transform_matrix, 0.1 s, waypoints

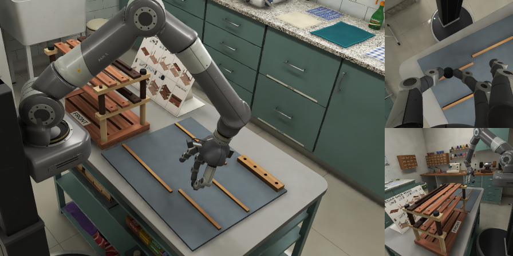R 414 -296 177, -31 19 -93, 52 85 0, 20, tips 0 -24 175, 30 100 174, 0 19 177, -30 101 174. Base. Camera -329 -988 1131, 57 57 -59, 74 -67 8
matrix: -0.795 0.521 -0.310 0.414 0.487 0.853 0.186 -0.296 0.362 -0.003 -0.932 0.177; gripper: 0.020; thumb: 0.000 -0.024 0.175; index: 0.030 0.100 0.174; middle: 0.000 0.019 0.177; ring: -0.030 0.101 0.174
base: 0.000 0.000 0.000

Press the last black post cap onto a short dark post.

matrix: -0.824 0.462 -0.328 0.412 0.430 0.887 0.168 -0.257 0.369 -0.003 -0.930 0.240; gripper: 0.005; thumb: 0.000 -0.010 0.170; index: 0.030 0.098 0.175; middle: 0.000 -0.003 0.168; ring: -0.030 0.107 0.170
